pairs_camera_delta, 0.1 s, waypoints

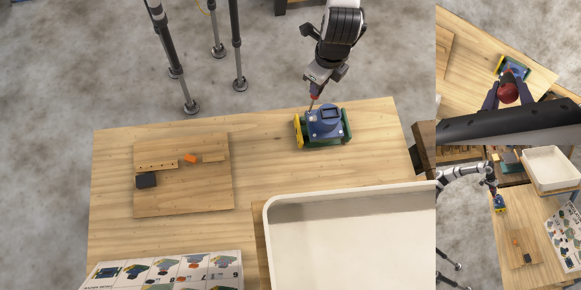R 259 -153 836, 10 34 94, 69 -70 18, 33. Base. Camera 995, -9 -33 -94

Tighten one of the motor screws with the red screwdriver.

position x=+0 y=-1 z=+0 rotation rx=-4.7 ry=-14.3 rz=-39.6 grip=-10 | base forward=+0 left=+0 turn_left=+0.0
